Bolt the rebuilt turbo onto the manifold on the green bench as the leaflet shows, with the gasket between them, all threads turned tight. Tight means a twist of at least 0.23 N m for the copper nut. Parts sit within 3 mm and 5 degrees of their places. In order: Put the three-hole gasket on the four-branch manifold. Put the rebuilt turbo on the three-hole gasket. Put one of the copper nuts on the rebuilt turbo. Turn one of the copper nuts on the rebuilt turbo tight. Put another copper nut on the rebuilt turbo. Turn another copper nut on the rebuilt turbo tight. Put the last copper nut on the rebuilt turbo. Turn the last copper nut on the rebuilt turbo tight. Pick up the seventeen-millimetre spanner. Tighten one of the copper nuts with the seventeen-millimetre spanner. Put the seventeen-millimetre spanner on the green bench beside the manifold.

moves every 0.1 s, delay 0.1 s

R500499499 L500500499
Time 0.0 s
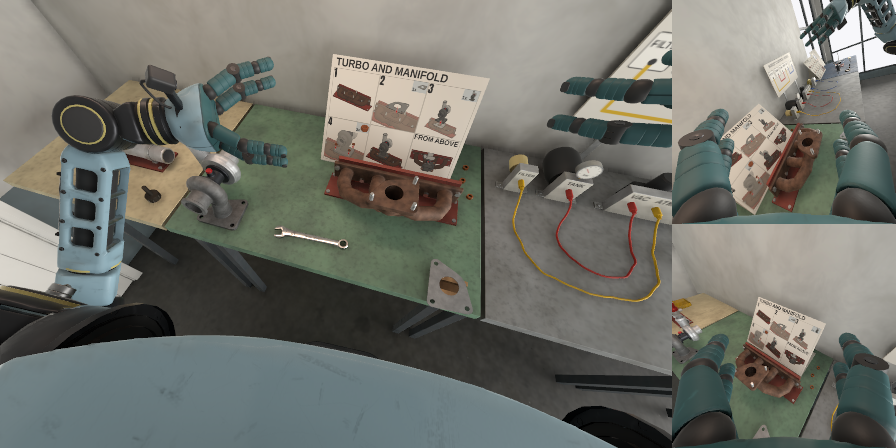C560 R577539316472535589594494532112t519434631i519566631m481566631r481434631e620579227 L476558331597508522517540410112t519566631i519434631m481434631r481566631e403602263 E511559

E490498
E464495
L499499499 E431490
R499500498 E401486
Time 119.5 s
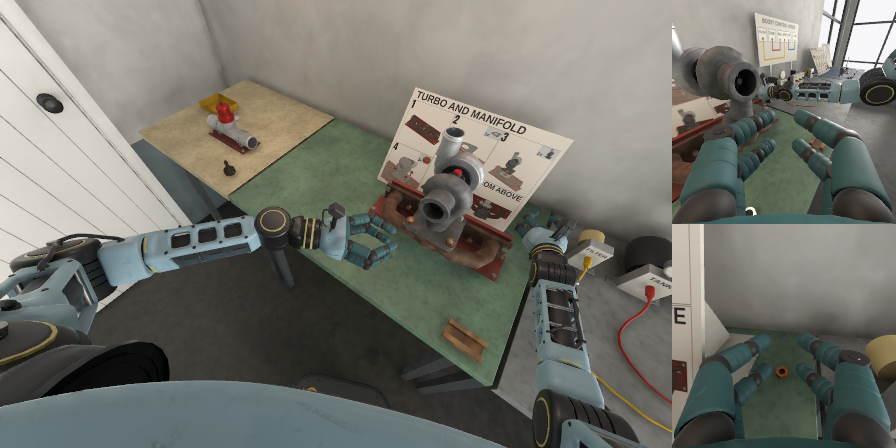C554 R643641354546524586588500453027t519479631i519522631m481521631r481478631e584611240 L525605315599514496496500400018t519518631i519483631m481483631r481517631e400585288 E511554

hold
hold
R499502500
R500505502
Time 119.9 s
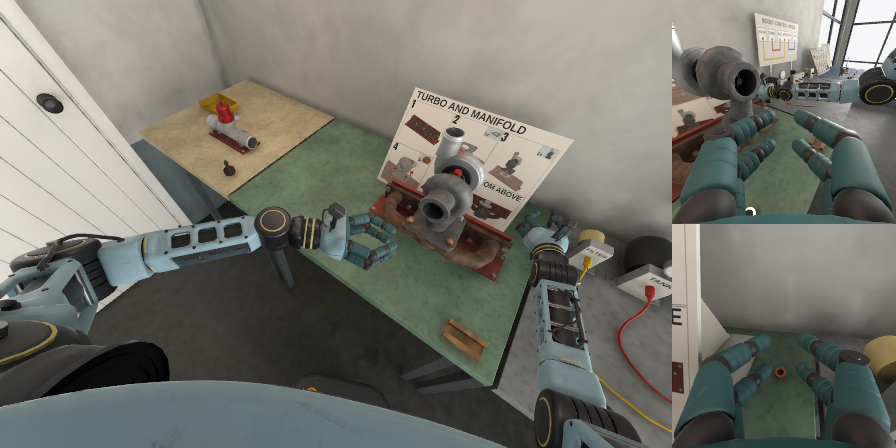C554 R644641354546524586588500453027t519479631i519522631m481521631r481478631e584611240 L525605315599514496496500400018t519518631i519483631m481483631r481517631e400585288 E511554

R500510506
R501515509
R502518512
R502519511500501501500
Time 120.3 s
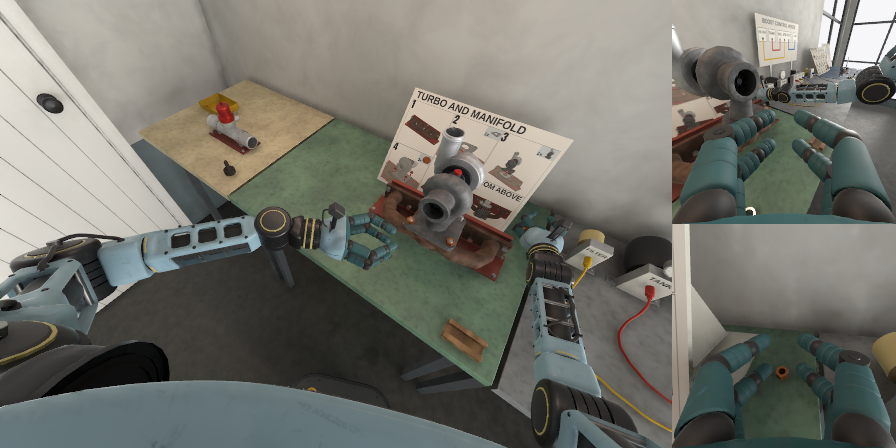C554 R644645357546524586588500453027t519479631i519522631m481521631r481478631e584610245 L525605315599514496496500400018t519518631i519483631m481483631r481517631e400585288 E511554

R502516509
R501512506
R501508504500500500500
hold
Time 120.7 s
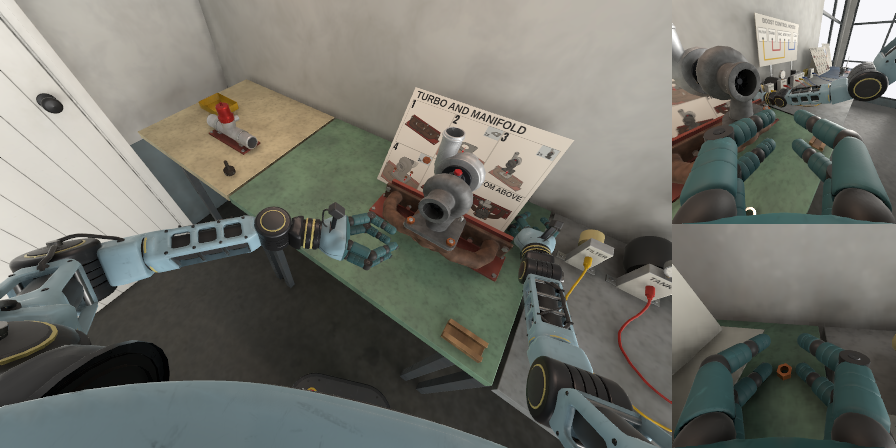C554 R645650359546524585588501452027t519479631i519522631m481521631r481478631e584607251 L525605315599514496496500400018t519518631i519483631m481483631r481517631e400585288 E511554

R501502501
hold
hold
R499499499m500501501
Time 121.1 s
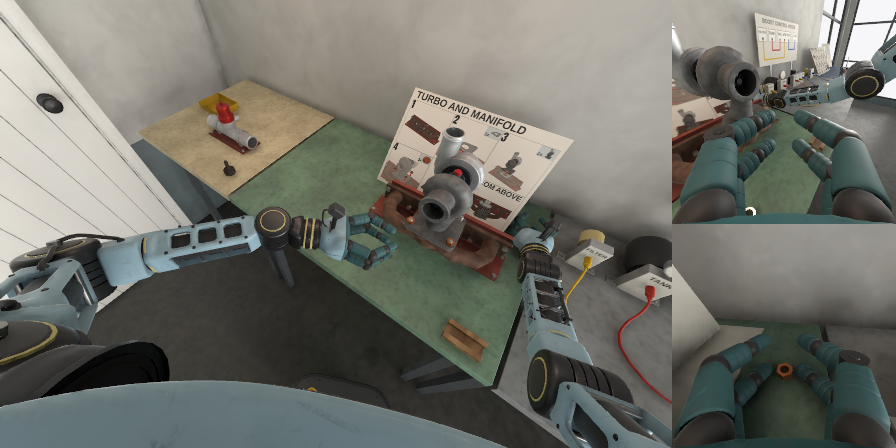C554 R645651360546524586588500453027t519479631i519522631m481521631r481478631e584606253 L525605315599514496496500400018t519518631i519483631m481483631r481517631e400585288 E511554

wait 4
Rt500504500i500495500m500494500r500505500
hold
Rt500504501i500495500m500494500r500505500
Rt500504501i500495500m500494500r500505500
